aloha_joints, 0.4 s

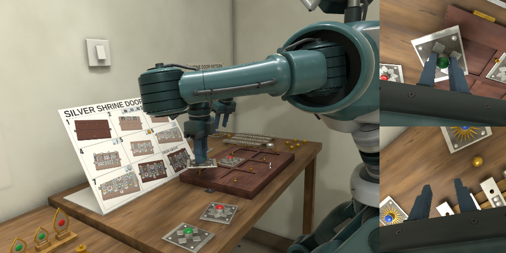R joints 91 43 -103 79 -103 68 -120, 600 -294 81, 29 -10 -95, -34 -94 0, 38. L joints 83 49 -91 119 -97 87 -103, 386 174 88, 0 0 -100, 11 -99 -1, 21. Torso joints 348. Base. Camera -88 834 359, 60 -77 -21, -80 -60 -5
[1.453, 0.849, -1.594, 2.076, -1.691, 1.517, -1.801, 0.19, 1.582, 0.754, -1.795, 1.379, -1.794, 1.192, -2.098, 0.35, 0.348, 0.000, 0.000, 0.000]

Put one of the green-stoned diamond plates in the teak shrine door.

[1.435, 0.610, -1.573, 1.997, -1.703, 1.547, -1.355, 0.00, 1.526, 0.685, -1.743, 0.962, -1.701, 1.108, -2.456, 0.35, 0.348, 0.000, 0.000, 0.000]
